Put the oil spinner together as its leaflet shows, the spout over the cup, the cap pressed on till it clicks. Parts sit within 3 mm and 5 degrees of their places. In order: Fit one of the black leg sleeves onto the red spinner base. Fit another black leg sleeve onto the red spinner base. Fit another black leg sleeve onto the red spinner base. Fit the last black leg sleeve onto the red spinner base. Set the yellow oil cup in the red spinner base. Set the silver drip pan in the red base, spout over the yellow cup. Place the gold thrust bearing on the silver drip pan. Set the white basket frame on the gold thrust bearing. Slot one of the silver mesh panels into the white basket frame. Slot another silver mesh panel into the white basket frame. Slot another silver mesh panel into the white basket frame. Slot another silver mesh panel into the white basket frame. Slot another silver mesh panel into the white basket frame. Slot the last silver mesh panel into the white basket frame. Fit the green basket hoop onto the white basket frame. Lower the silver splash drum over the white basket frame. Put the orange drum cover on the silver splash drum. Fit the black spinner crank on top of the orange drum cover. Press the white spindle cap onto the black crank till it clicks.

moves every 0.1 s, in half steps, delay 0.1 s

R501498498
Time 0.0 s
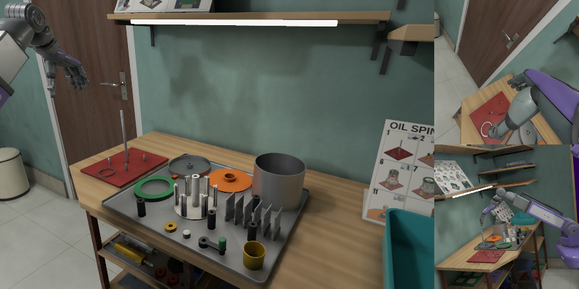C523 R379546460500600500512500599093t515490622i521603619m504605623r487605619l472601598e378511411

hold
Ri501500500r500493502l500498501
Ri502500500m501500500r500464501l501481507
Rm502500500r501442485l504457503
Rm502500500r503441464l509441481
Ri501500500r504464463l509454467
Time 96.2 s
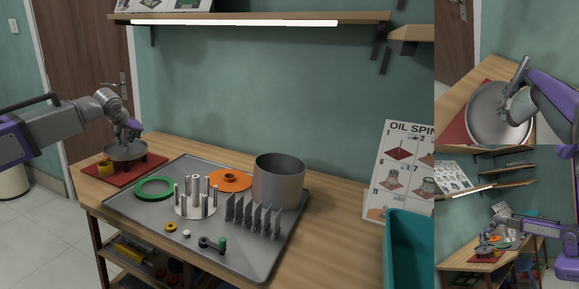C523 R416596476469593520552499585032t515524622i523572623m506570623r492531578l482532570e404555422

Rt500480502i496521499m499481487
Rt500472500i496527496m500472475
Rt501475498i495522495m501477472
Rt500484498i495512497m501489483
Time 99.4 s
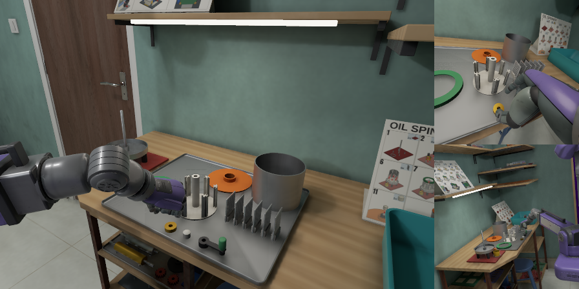C523 R472606385487591538594500533018t515523622i516574623m506536587r492531578l482532570e429564349

R506532494t500501500i500499500m501500500
R503516497500502500500t499496501i499502500m500500501l500500501
R501506498
Rt500498500
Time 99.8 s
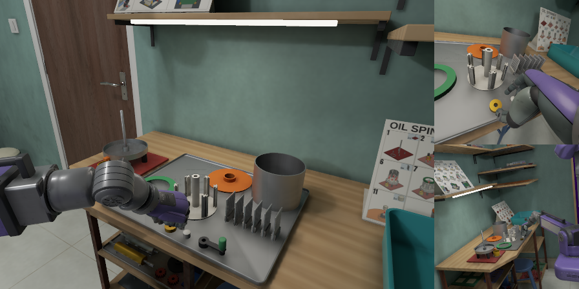C523 R473610384487591538595500532019t515521622i515574623m506536587r491531578l481532570e430568349

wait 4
R499500502
hold
hold
hold
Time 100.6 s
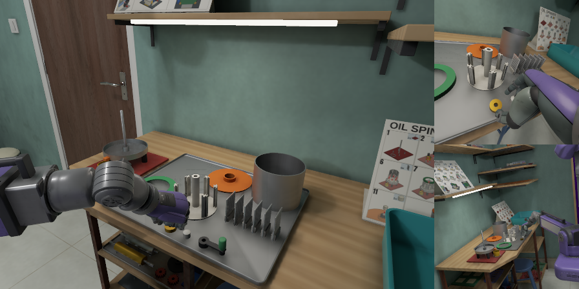C523 R473610385487592538595500532020t515520622i515575623m506536587r491531578l481532571e430568349

R497504503
R497510508
R496522511
R495528515
R493530514
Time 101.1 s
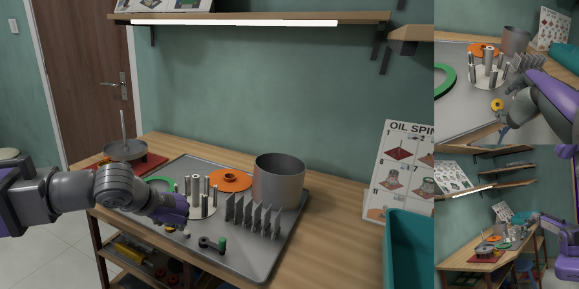C523 R473613386487592538595500532020t515520622i515575623m506536587r491531578l481532571e429571351

R495526513
R497516508
R499508502
R498504499
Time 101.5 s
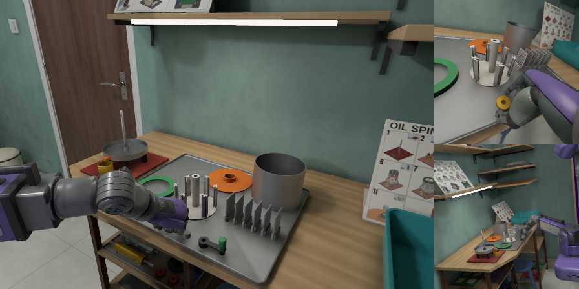C523 R472618388487592538595500532020t515520622i515575623m506536587r491531578l481532571e429574352

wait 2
R500500500
hold
Rt500503500i500498500
Rt500504500i500496500
Rt500504500
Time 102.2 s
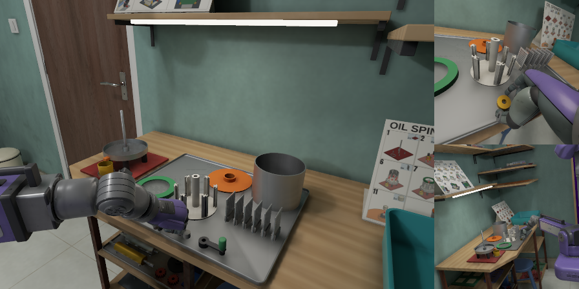C523 R472618388487592538595500532017t515523622i515573623m506536587r491531578l481532571e429574352

Rt500504500i500497500
Ri500497500
Rt499504500i500497500
Rt499499500i500496500
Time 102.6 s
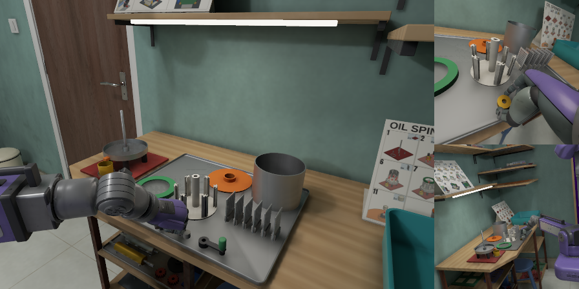C523 R472618388487592538595500532013t516525622i515569623m506536587r491531578l481532571e429574352

Rt499503499m500500499r501500499l501500500
Rt500508498i501492499m500498496r501499496l501500497
Rt500511497i501491498l502499496
R500498500m500498496r500499496
R500492500t500509498i501493499m500498496r500499496l502500496
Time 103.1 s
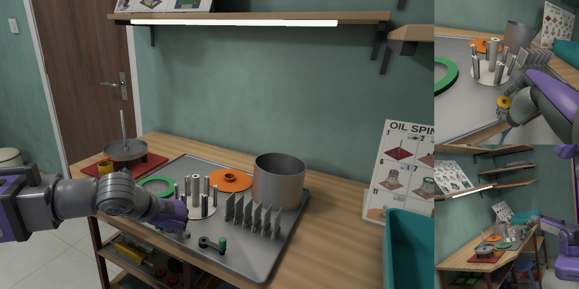C523 R472618388487592538595500532010t515526621i515568623m506535583r492530575l483531567e429574352

R500482500t500505500i500496500m500498496r500499496l501499496
R498468499m501499496r500499496l501500497
R498464499r500499496
R498468499m500500498r500500497
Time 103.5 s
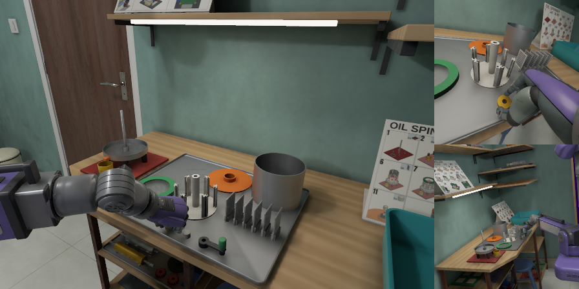C523 R472613388487592538595500531010t515526622i515568623m507533578r492529571l483531562e428570352

R500478500
hold
hold
hold
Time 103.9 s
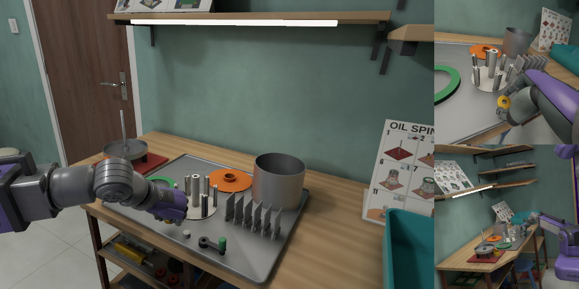C523 R472611388487592538595500532010t515526622i515568623m507533578r492529570l483531562e429568352

R497490501
R492480506500498500500t501506498l500500501
R479462516498494499500
R465450528500488500500
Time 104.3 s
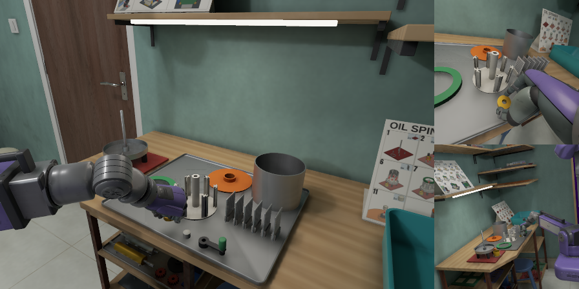C523 R470607390487592537594500533010t515526622i515568623m507533578r492529570l483531562e427565353

R446442544500482500500
R434444559500478500500t501507498i501495499
R428448576499474502500t501508498i501493499m500500499r500500498l501500500
R430452583501472503500t501509498i501492499m500500497r500500497l501500499
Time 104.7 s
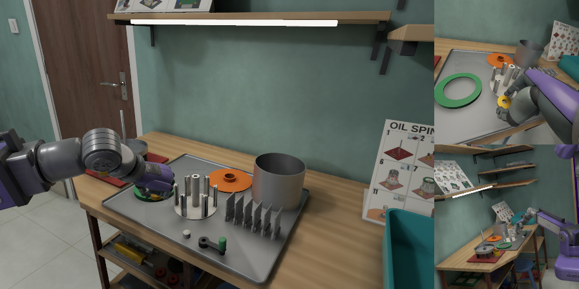C523 R456595403481592534588501548009t516526622i515568623m507533577r492529569l483531562e421557360

R434452589501472503500t500510498i501491499m500499496r500500496l501500498
R439452593501472503500t501511497i502489498m500499496r500499496l501500497
R444450597501472503500m500500496r499500496
R448450598501472503500i501490498r499500496l500500498
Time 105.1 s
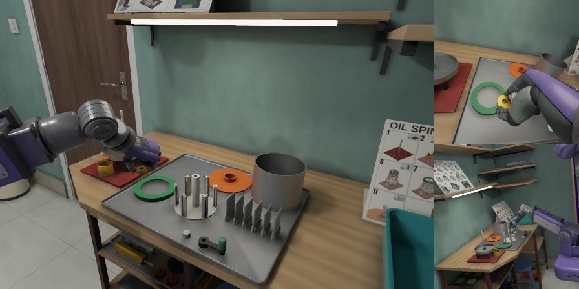C523 R444586421474592530577502563009t516527622i516568623m507533572r492529566l483531558e417549373

R450448599501474503500m500500498
R451448602501474503500
R452448600501474503500
R450446599501472503500
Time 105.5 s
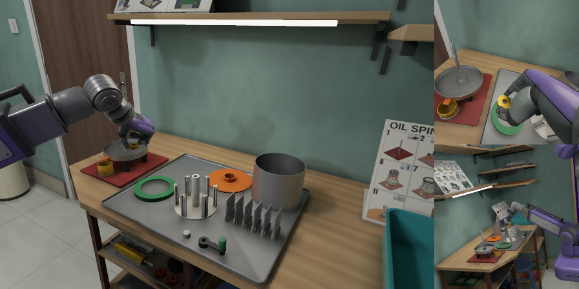C523 R436577438469592525567503574009t516527622i515568623m507533571r492529564l482531557e416540389

R450444599501472503500
R451444595501474503500
R454442594502474501500
R455444592502476501500
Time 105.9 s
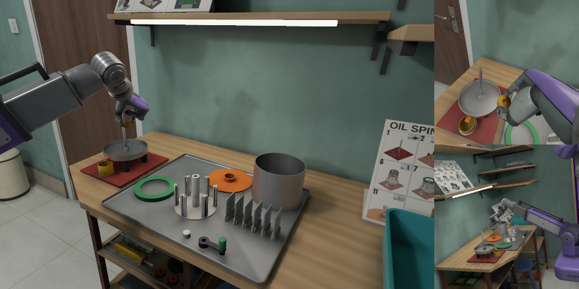C523 R425565459464592517550503586008t516527622i515568623m507532571r492529564l482531557e415531407

R457450586502476501500
R460462577501480503500
R467480563501482503500
R474496548499486502500t500509498i501491499m500500499
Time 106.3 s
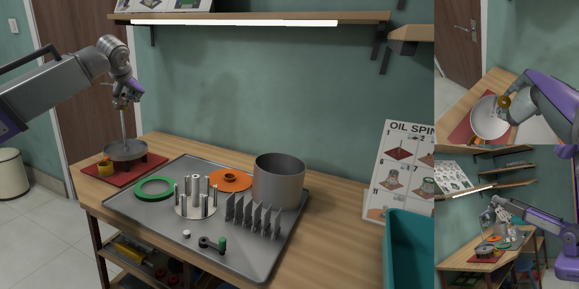C523 R418559473461591513539504592008t516527622i515568623m507532571r492529564l482531557e414524422

R486508529500492500500t500508498i501492499
R493510514t500505499i501495500m500500502r500501500l501500502
R497506503m500500505r500501502l501500504
R498500499502500501500m500501505r500501503l501500505
